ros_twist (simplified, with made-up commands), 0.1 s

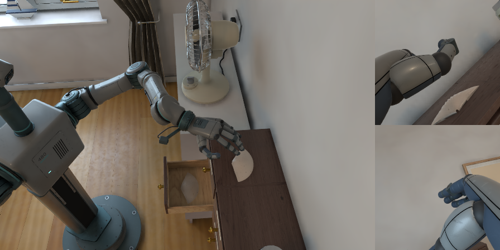R 289 -208 1550, 50 86 -15, 70 -30 64, 93, tips 15 -10 122, 21 103 119, 4 105 123, -13 105 119, -28 101 98. L 718 194 1317, 67 1 -74, -74 0 -67, 2, tips 69 -81 72, 21 -94 122, 4 -102 123, -13 -91 119, -28 -93 103. Camera 835 -261 2050, -29 54 -79, 89 45 -2

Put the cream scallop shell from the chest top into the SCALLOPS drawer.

right_twist: {linear: {x: 0.000, y: 0.000, z: 0.000}, angular: {x: 0.00, y: 0.00, z: 0.00}}
right_gripper: {position: 0.093}
right_thumb: {thumb_x: 0.000, thumb_y: 0.000, thumb_z: 0.000}
right_index: {index_x: 0.000, index_y: 0.000, index_z: 0.000}
right_middle: {middle_x: 0.000, middle_y: 0.000, middle_z: 0.000}
right_ring: {ring_x: 0.000, ring_y: 0.000, ring_z: 0.000}
right_little: {little_x: 0.000, little_y: 0.000, little_z: 0.000}
left_twist: {linear: {x: 0.054, y: -0.005, z: -0.121}, angular: {x: -0.04, y: 0.10, z: 0.01}}
left_gripper: {position: 0.002}
left_thumb: {thumb_x: 0.000, thumb_y: 0.000, thumb_z: 0.000}
left_index: {index_x: 0.000, index_y: 0.000, index_z: 0.000}
left_middle: {middle_x: 0.000, middle_y: 0.000, middle_z: 0.000}
left_ring: {ring_x: 0.000, ring_y: 0.000, ring_z: 0.000}
left_little: {little_x: 0.000, little_y: 0.000, little_z: 0.000}
